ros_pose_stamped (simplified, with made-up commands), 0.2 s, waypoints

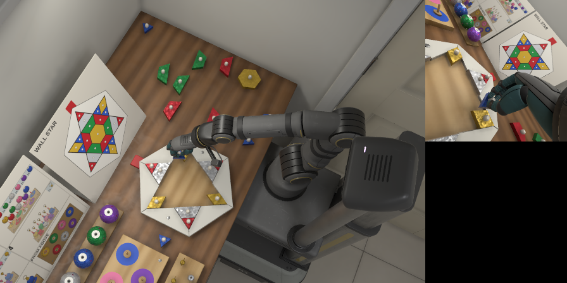R 388 125 75, 2 -1 -100, 92 40 1, 3, tips 13 31 104, 20 46 105, 5 48 105. Base. Camera 221 591 1461, 6 -37 -93, -90 -43 11
pose: {position: {x: 0.3879, y: 0.1252, z: 0.0753}, orientation: {x: 0.548, y: 0.836, z: 0.002, w: 0.009}}
gripper: {position: 0.0034}
thumb: {thumb_x: 0.0132, thumb_y: 0.0309, thumb_z: 0.1037}
index: {index_x: 0.0202, index_y: 0.0456, index_z: 0.1046}
middle: {middle_x: 0.0048, middle_y: 0.0482, middle_z: 0.1045}
base: {forward: 0.0000, left: 0.0000, turn_left: 0.000}

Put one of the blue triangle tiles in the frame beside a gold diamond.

pose: {position: {x: 0.3873, y: 0.1274, z: 0.0748}, orientation: {x: 0.546, y: 0.838, z: 0.003, w: 0.007}}
gripper: {position: 0.0000}
thumb: {thumb_x: 0.0140, thumb_y: 0.0397, thumb_z: 0.1010}
index: {index_x: 0.0191, index_y: 0.0415, index_z: 0.1031}
middle: {middle_x: 0.0047, middle_y: 0.0434, middle_z: 0.1022}
